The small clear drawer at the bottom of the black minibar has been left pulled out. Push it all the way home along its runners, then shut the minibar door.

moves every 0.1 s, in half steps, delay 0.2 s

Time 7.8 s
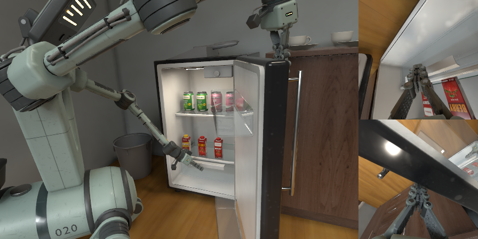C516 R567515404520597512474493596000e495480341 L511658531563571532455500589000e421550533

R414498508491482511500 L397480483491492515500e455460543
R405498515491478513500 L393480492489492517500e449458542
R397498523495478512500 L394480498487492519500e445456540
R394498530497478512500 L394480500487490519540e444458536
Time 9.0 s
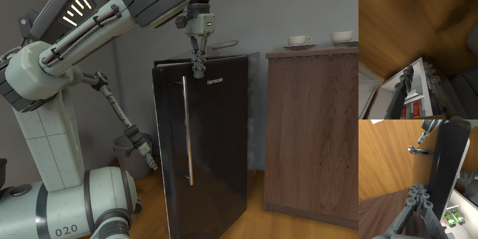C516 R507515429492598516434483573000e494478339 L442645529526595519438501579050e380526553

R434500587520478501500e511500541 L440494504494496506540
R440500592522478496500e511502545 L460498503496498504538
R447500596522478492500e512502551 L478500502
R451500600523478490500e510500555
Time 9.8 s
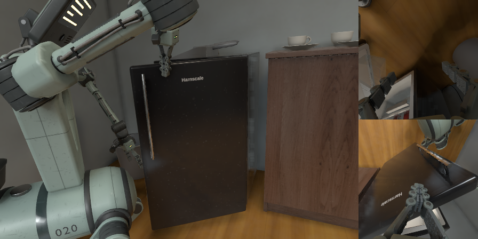C516 R483516470492591542412474540000e498478362 L427644530520597516436500577116e369521553

R494502607520486474500e493494571
R501500600516488475500
R506500588514490475500 L500500500
R509502576512492475500
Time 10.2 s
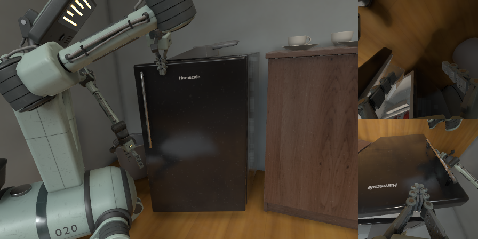C516 R481516491501585552405484527000e497476378 L427644530520597516436500577116e369521553

R513500563510494477500
R512500551507494479500
R513500541505496484500
R510500533505498488500
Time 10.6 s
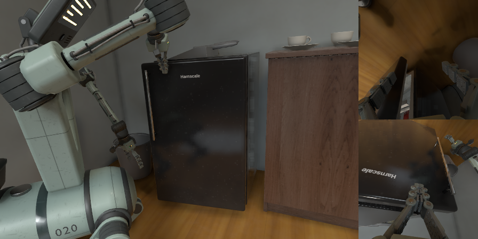C516 R483516508512580559402500520000e494476389 L427644530520597516436500577116e369521553

R508500526503498490500
R507500518501498492500
R507500514502498494500
R503500512502500494500
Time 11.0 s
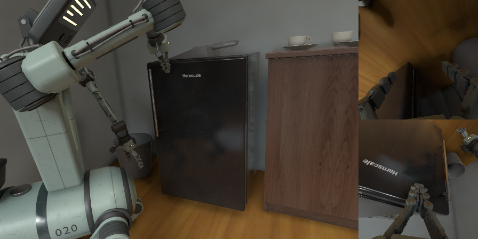C516 R485516514517577561402508518000e493475394 L427644530520597516436500577116e369521553

hold
hold
hold
R497494490500500500540
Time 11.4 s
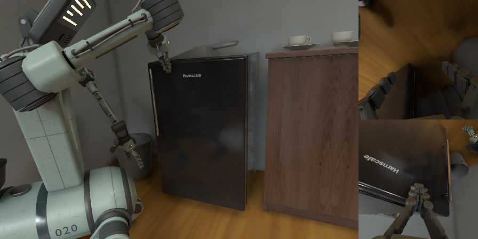C516 R485516515520576562402510518000e492475395 L427644530520597516436500577116e369521553

R492488478500500500540
R485482465500500500540
R481478455500500500540
R478472443500500500540
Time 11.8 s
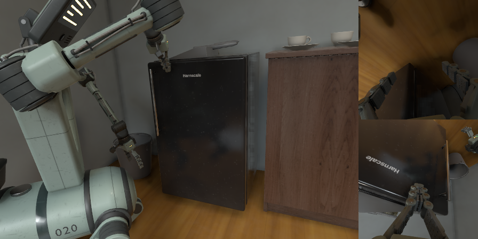C516 R483514511520576562402511518002e492473391 L427644530520597516436500577116e369521553

R475468436498500502540e500474444
R473466436498500502540
R476468438500500500540
R478474445500500500540
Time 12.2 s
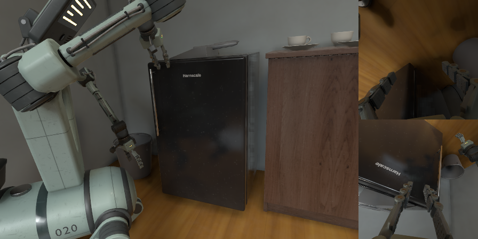C516 R478507498519576562402510518054e493468379 L427644530520597516436500577116e369521553

R483478455498498500540
R488484469498498500534
R490490479
R495496488
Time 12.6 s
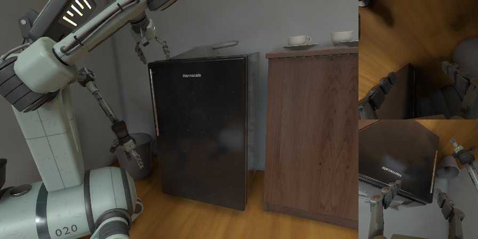C516 R474502488519576562402511517103e492466371 L427644530520597516436500577116e369521553

hold
hold
hold
hold
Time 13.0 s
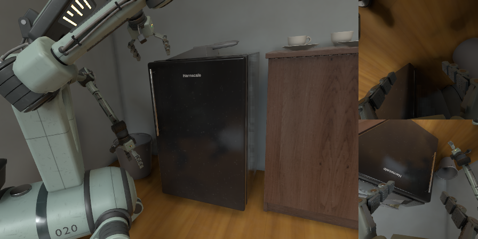C516 R473501486519576562402511517116e492465369 L427644530520597516436500577116e369521553

hold
hold
hold
hold
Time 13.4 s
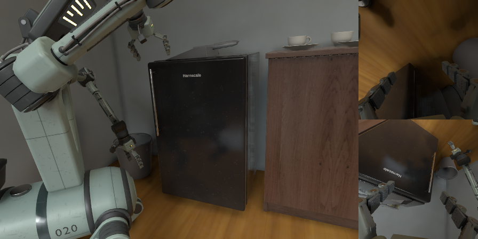C516 R473501486519576562402511517116e492465370 L427644530520597516436500577116e369521553

hold
hold
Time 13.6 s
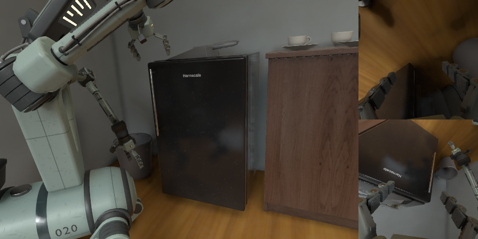C516 R473501486519576562402511517116e492465370 L427644530520597516436500577116e369521553

hold
hold
hold
hold
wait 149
done
